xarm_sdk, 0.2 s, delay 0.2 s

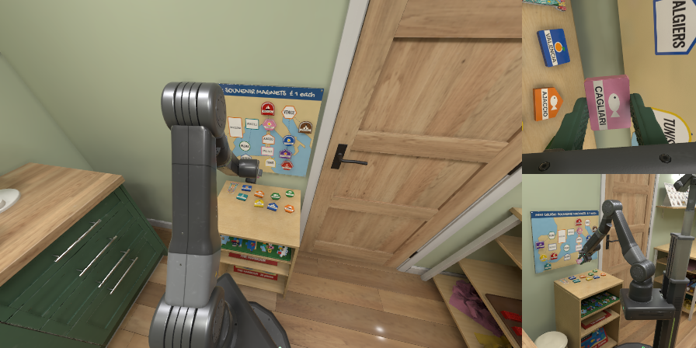R 458 -484 158, 51 -50 -70, 42 -57 71, 41. Base. Head -40 40. Camera -104 -57 742, 59 -49 -64, -64 -77 0
arm.set_servo_cartesian([457.8, -484.0, 157.8, 135.0, -4.8, 40.7])
arm.set_gripper_position(315)
base.move(0.0, 0.0, 0.0)
head.move(-40.0, 39.8)

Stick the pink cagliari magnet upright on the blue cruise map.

arm.set_servo_cartesian([456.2, -514.3, 203.6, 117.4, -2.5, 39.5])
arm.set_gripper_position(239)
base.move(-0.1, -0.1, 0.0)
